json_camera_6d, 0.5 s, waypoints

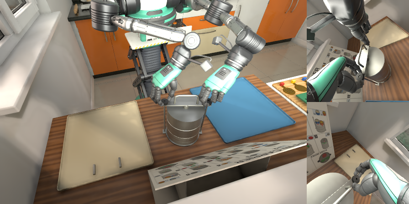R 41 -6 599, 5 71 71, -90 33 -27, 21, tips 14 27 124, 24 63 125, 6 64 126, -10 41 58, -21 41 52. L 203 -7 589, 4 71 70, 82 -42 37, 20, tips 15 -29 125, 23 -65 125, 6 -64 125, -10 -42 58, -22 -41 52. Base. Camera 624, -5 -71 -70
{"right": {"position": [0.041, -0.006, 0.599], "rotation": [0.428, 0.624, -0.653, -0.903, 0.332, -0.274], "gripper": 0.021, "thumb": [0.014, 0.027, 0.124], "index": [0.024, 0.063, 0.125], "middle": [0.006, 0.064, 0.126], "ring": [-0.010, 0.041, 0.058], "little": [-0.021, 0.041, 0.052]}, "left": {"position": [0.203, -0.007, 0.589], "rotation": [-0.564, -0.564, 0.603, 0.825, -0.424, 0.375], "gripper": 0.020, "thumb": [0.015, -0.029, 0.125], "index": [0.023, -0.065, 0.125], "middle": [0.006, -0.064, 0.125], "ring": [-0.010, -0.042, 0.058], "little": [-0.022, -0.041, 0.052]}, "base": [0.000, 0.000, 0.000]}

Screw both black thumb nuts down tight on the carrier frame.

{"right": {"position": [0.041, -0.008, 0.599], "rotation": [0.384, 0.640, -0.666, -0.922, 0.300, -0.243], "gripper": 0.006, "thumb": [0.014, 0.032, 0.124], "index": [0.024, 0.061, 0.125], "middle": [0.006, 0.061, 0.125], "ring": [-0.010, 0.041, 0.058], "little": [-0.021, 0.040, 0.053]}, "left": {"position": [0.202, -0.008, 0.588], "rotation": [-0.575, -0.556, 0.600, 0.817, -0.427, 0.388], "gripper": 0.005, "thumb": [0.015, -0.034, 0.124], "index": [0.023, -0.063, 0.125], "middle": [0.006, -0.062, 0.125], "ring": [-0.010, -0.042, 0.058], "little": [-0.021, -0.041, 0.053]}, "base": [0.000, 0.000, 0.000]}
